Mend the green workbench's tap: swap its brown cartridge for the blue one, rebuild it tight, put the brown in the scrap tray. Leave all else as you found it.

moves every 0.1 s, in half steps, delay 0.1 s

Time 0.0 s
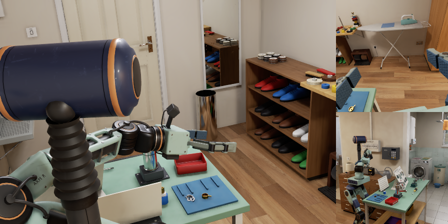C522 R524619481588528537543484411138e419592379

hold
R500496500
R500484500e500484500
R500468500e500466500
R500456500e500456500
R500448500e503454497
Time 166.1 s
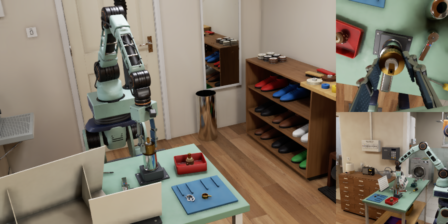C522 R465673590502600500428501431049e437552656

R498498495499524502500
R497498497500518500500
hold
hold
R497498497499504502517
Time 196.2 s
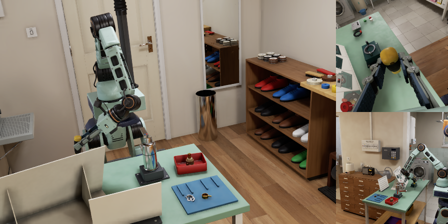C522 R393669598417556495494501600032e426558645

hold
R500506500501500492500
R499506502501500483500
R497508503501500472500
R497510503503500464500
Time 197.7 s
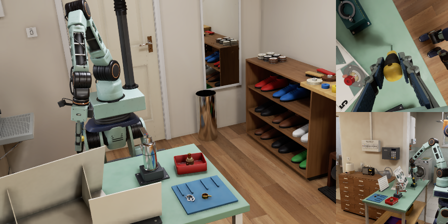C522 R392670598482598498494501600032e398544665

hold
hold
hold
hold
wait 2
R499484502
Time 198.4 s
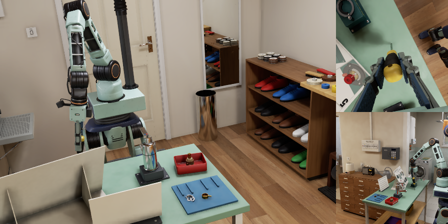C522 R392670598483599498494501600031e397544665

R502458501503496499500
R519440497503486499500
R536438494505472498500
R557440490508454497500
R573442489511442496500
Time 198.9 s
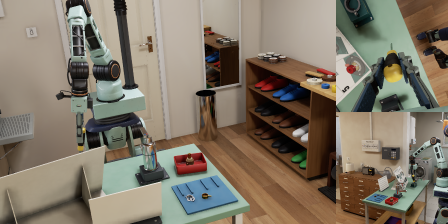C522 R396659598484599499483498599031e399541671

R581442490511434494500
R584440489510432493500
R584440489510432493500
R586440488510430493500
R586442488509432495500e499508482
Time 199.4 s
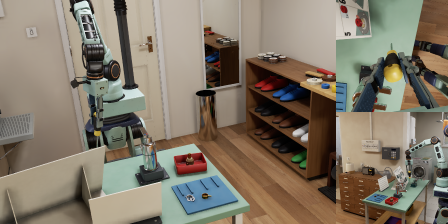C522 R417642595489599500429492570031e402540673

R584442489509432495500e499510478
R582442488508432492500
R584442487508432492500
R586440488507432494500
R584442489505432494500
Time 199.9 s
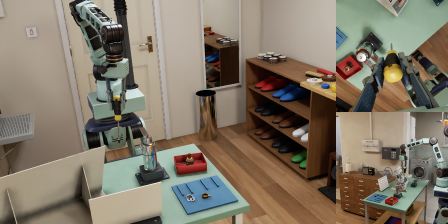C522 R441625592493600502401493512031e403542666

R581446490503434493500
R574452491505440494500
R561470492504452495500
R544496494502466495500
R526520496500478496500
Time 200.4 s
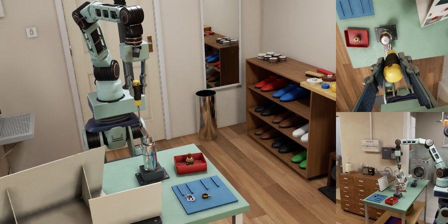C522 R461612589496600503411498455031e409549655

R514532498499488497500
R506524501500494500500
hold
hold
hold
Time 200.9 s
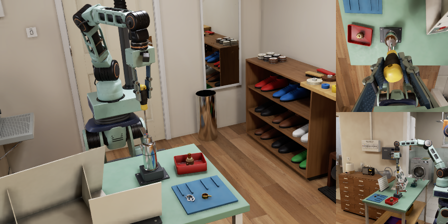C522 R466617589498600503417500445031e409550653

R501508498502504501500
R501516498503508499500
R500518500
R499514502
R500508500
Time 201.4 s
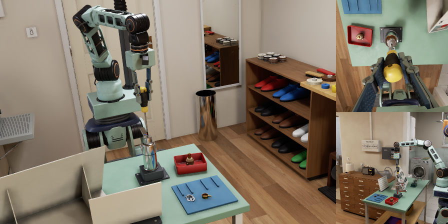C522 R466620589498600504415501448031e409551652

hold
hold
R501508498500524500500
R499508497502554501500
R497508497502580501500
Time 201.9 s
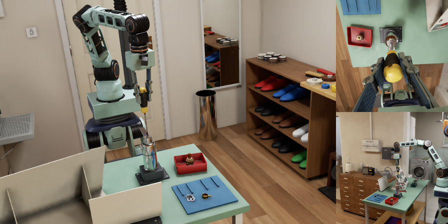C522 R465620589498600504411500454031e410551652

R496508498500600500500
R495508502500610500500
R495508502500612500500
R497508503500612500500
R497508503500612500500
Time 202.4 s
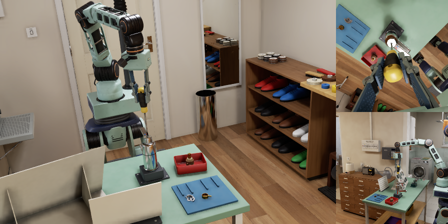C522 R464620589505600505409502541031e411547657

R498508504501612503500
R498508504501612503500
R498506504502612501500
R498506504500612500500
R500506504501610503500
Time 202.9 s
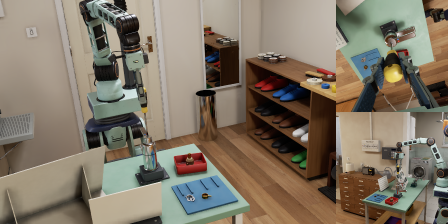C522 R464620590509600499490501600031e414542666

R502506505501610503500
R502506505502612501500e511494516
R501506503502612501500
R504506502502612501500
R504506502502612501500
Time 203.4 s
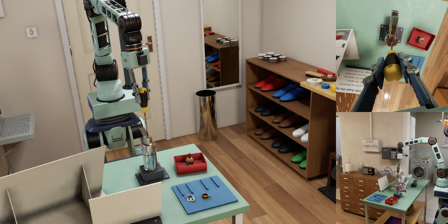C522 R464620591506600493581500559031e418540672

R504506502502612501500
R504504500502612501500
R504504500502610501500
R503504499500610500500
R503504497500612500500
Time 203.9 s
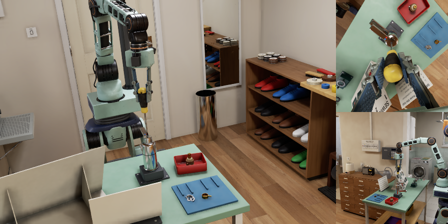C522 R466620591498600493592498460031e423540672

R502504495502612501500
R502504495502610501500
R502504496500612500500
R499504497498610499500
R500504496500610500500
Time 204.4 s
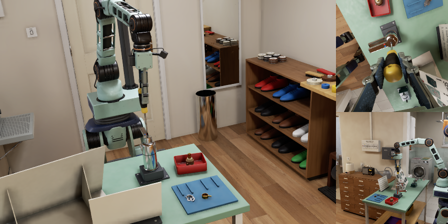C522 R466621590495600499511499401031e429543668

R498504495500612500500e510508487
R500504496500606500500
R497502497500590500500
R499502497500568500500
R501502498499538502500
